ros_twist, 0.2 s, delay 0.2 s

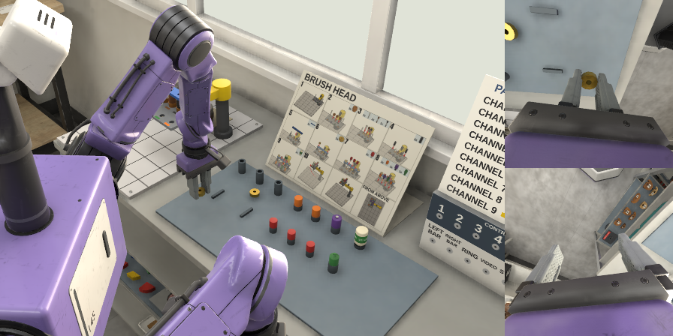R 380 -189 333, 0 0 -100, 0 100 0, 94. L 229 495 88, 0 0 -100, -74 -67 0, 26. Base. Camera 398 -591 1001, -3 79 -61, 100 3 0

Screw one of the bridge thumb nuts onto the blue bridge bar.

right_twist: {linear: {x: 0.000, y: 0.000, z: 0.000}, angular: {x: 0.00, y: 0.00, z: 0.00}}
right_gripper: {position: 0.094}
left_twist: {linear: {x: -0.067, y: 0.133, z: 0.175}, angular: {x: 0.00, y: 0.00, z: 0.00}}
left_gripper: {position: 0.000}
cmd_vel: {linear: {x: 0.000, y: 0.000}, angular: {z: 0.00}}
